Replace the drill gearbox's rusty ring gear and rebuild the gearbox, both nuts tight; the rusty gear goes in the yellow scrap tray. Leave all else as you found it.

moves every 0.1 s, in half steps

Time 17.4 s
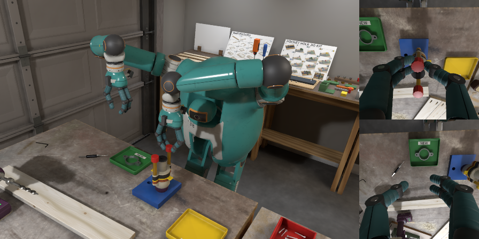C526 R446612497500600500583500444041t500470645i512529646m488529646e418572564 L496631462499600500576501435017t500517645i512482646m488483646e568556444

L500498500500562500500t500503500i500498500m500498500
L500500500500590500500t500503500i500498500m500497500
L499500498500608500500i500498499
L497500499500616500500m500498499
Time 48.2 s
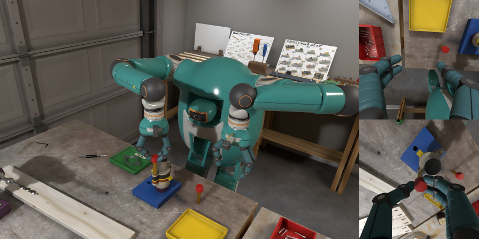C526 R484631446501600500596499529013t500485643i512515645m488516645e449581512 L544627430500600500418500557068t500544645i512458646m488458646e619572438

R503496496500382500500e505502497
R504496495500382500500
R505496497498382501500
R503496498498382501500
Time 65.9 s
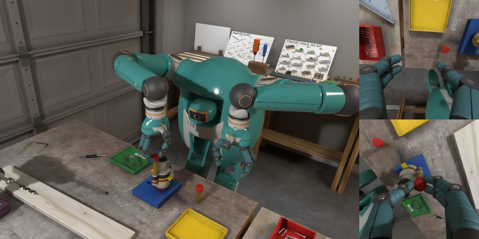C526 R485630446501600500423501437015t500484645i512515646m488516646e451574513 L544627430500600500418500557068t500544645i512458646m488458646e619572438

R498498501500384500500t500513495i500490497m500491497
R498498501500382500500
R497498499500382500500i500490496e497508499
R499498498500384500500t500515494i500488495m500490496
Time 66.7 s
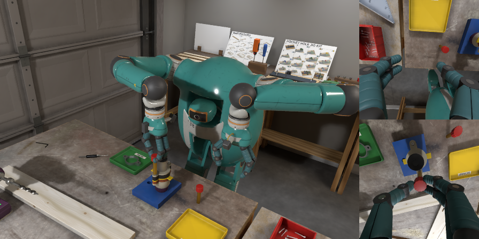C526 R485630446501600500578500437015t500483645i512515646m488516646e449579512 L544627430500600500418500557068t500544645i512458646m488458646e619572438

R498498497499382498500e499506498
R500498496499382498500
R501498497498382501500t500518492i500486494
R503498496498384501500
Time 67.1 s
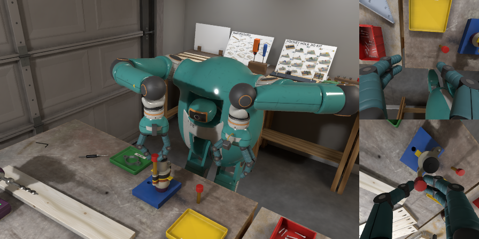C526 R484630446501600500600499510014t500484645i512516647m488516646e449581512 L544627430500600500418500557068t500544645i512458646m488458646e619572438

R503498496500382500500e505502497
R503498496500382500500
R503498498498382501500
R503498498498382501500
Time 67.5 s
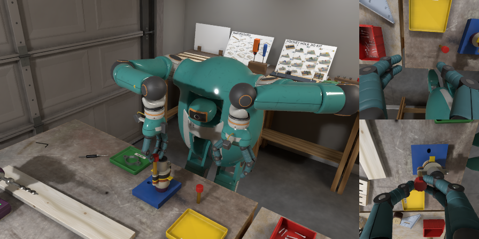C526 R485630446501600500555500583014t500484645i512516646m488516646e450583511 L544627430500600500418500557068t500544645i512458646m488458646e619572438

R503498498500386500500e503500498
R503498498500400500500
R502498499498422501500t500513494i500489496m500490496
R502498499500454500500t500504499i500496499m500496499
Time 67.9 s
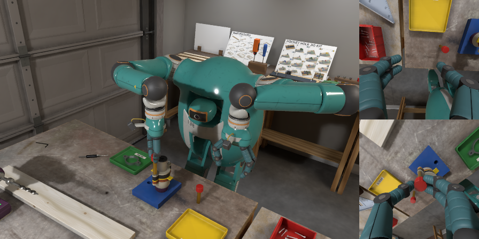C526 R485630445501600500474501596014t500484645i512516646m488516646e450583511 L544627430500600500418500557068t500544645i512458646m488458646e619572438

R502498499500492500500t500499500i500501500m500501500
R500498500500534500500t500498500i500502500m500502500
R500500500500568500500t500497500i500503500m500503500
R498500501500594500500t500496500i500503500m500503500e498492501
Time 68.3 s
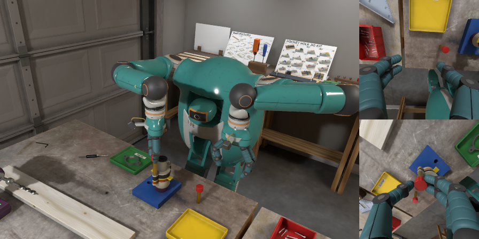C526 R485630445501600500493500600020t500482645i512519647m488519647e450583511 L544627430500600500418500557068t500544645i512458646m488458646e619572438

R498500501500610500500t500495500i500505500m500504500
R498500501500616500500t500496500m500503500
R498500501500618500500t500497500i500502500e499490503
R498500501502618499500
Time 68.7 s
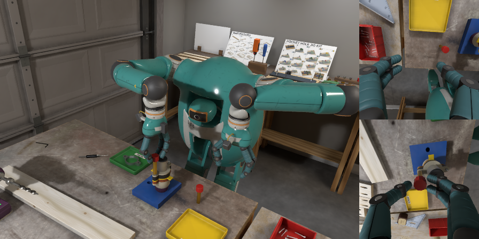C526 R485630445500600500571500570029t500477645i512523647m488523647e450582511 L544627430500600500418500557068t500544645i512458646m488458646e619572438

R498500501502616499500
R499502503500618500500e497492504
R499500503500618500500
R501498502500618500500
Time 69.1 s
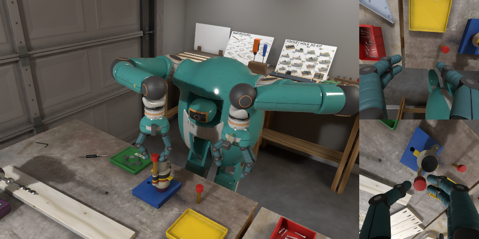C526 R485630446501600500599499490030t500476645i512523647m488523647e450580512 L544627430500600500418500557068t500544645i512458646m488458646e619572438

R501500502500616500500t500504500i500495500m500495500e499490503
R501500502500602500500t500505500i500494500
R501500502500584500500t500505500i500494500m500495500
R500500500500550500500t500505500i500494500m500494500
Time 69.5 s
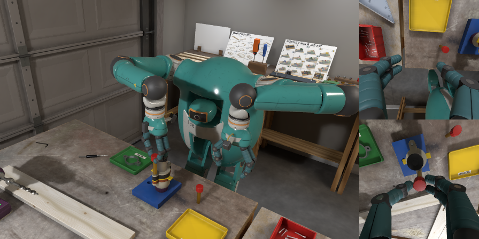C526 R485630446500600500564500423021t500480646i512518647m488519647e450579512 L544627430500600500418500557068t500544645i512458646m488458646e619572438

Rt500502499i500498499m500498499
Rt500507497i500494497m500495498
R500500500t500514494i500489495m500490496
R500500500500496500500t500518492i500486494m500487495
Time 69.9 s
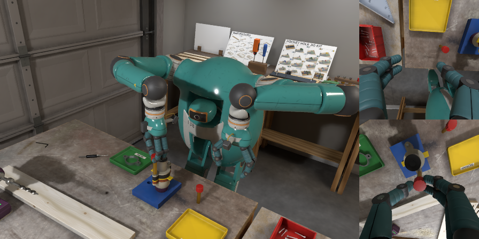C526 R485630446500600500558500419016t500482645i512516646m488516646e449579512 L544627430500600500418500557068t500544645i512458646m488458646e619572438

R500498500500472500500i500487495
R500498500500442500500t500515494i500488496m500490496e501498502
R499498498500412500500t500512495i500490497m500492497
R499498498500392500500t500512496
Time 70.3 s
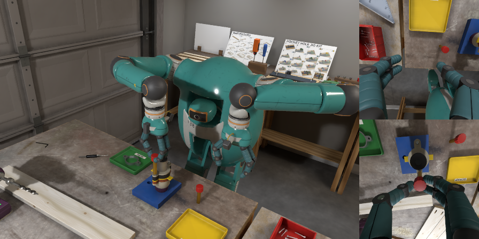C526 R485630446500600500586500449015t500483645i512516646m488515646e450579512 L544627429500600500418500557068t500544645i512458646m488458646e619572438

R499498498500386500500
R501498497500382500500e501504497
R501498497500382500500t500513495i500489496m500491497
R501498497500382500500
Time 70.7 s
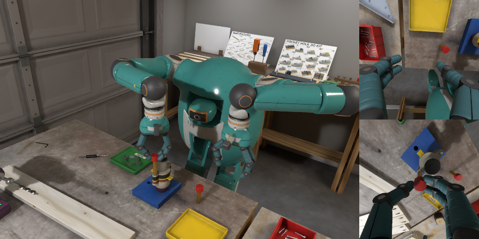C526 R485630446501600500597499523015t500483645i512516646m488515646e450581511 L544627430500600500418500557068t500544645i512458646m488458646e619572438

R501498497500382500500t500515493i500488495m500489496e502504499
R501498497498382501500t500516493i500486495m500488496
R502498499498382501500t500517492i500485494m500487495
R502498499500386500500
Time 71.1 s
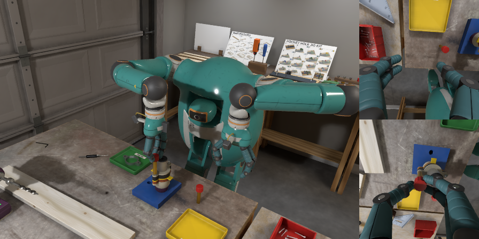C526 R485630446501600500533500594014t500484645i512516646m488515646e450583511 L544627430500600500418500557068t500544645i512458646m488458646e619572438

R502498499500402500500t500514494i500487495m500489496e502500499
R502500499500424500500t500516493i500486495m500488495
R502498499500458500500m500487495
R500496500t500514494i500487495m500489496
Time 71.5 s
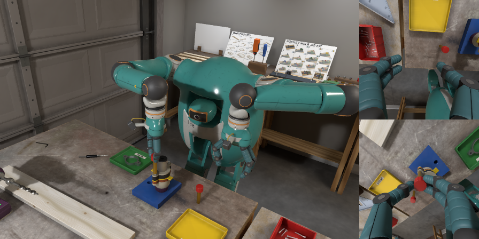C526 R485630445501600500478500598014t500484645i512516646m488515646e450583511 L544627430500600500418500557068t500544645i512458646m488458646e619572438

R500494500t500511495i500490496m500492497
R500494500
R500496500
hold
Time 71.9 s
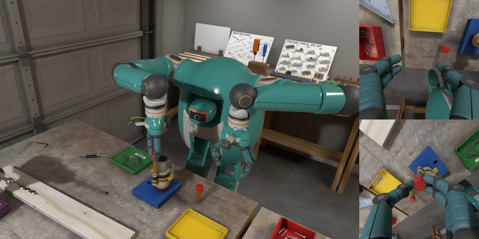C526 R485629445501600500478500597015t500483645i512516646m488515646e450583511 L544627430500600500418500557068t500544645i512458646m488458646e619572438

hold
hold
R500490500
R498480501
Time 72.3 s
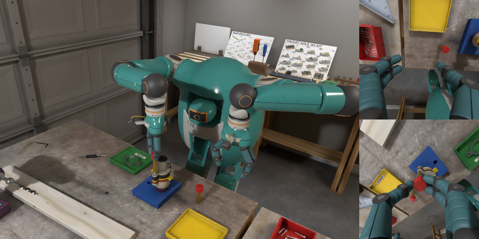C526 R485627445501600500478500597015t500483645i512516646m488515646e450582511 L544627430500600500418500557068t500544645i512458646m488458646e619572438

R495472503500512500500
R487468510500526500500 L498500501
R467476523500540500500t500514494i500489496m500490496 L489500504
R450490537500550500500t500516494i500487496m500489496e454490540 L475500512
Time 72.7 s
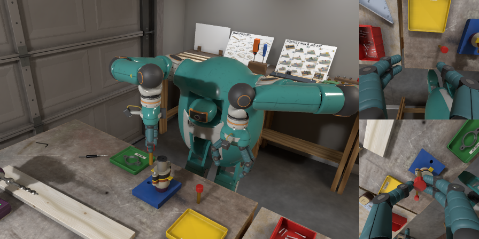C526 R480622449501600500501500600015t500483645i512516646m488515646e448579513 L543627430500600500418500557068t500544645i512458646m488458646e618572438

R441500542500560500500t500517493i500486495m500487495e446494547 L453502522
R439500543500568500500e448496550 L432502529e437492485
R438502544500576500500t500514494i500488495m500489496e452500550 L418504537e418492484
R438496544500582500500t500511495i500490496m500492497e456494552 L408500540e409494489
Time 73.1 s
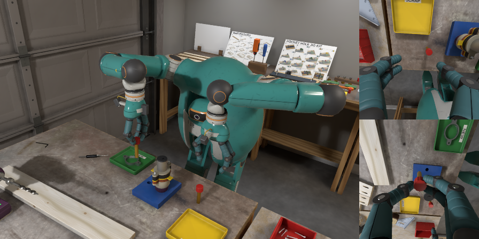C526 R467621459500600499552501585014t500483645i512516646m488515646e436578524 L527628437500600500418500557068t500544645i512458646m488458646e605571435

R439502546502586499500t500512495i500489496m500491497e459496553 L406504541e404498492
R439504543502588499500t500514494i500488495m500489496e462496551 L407506543e405500498
R439498543500592500500t500516493i500487495m500488496e466494554 L407504543e404500506
R439500543500596500500t500517492i500486494m500487495e469494554 L408504540e405500510
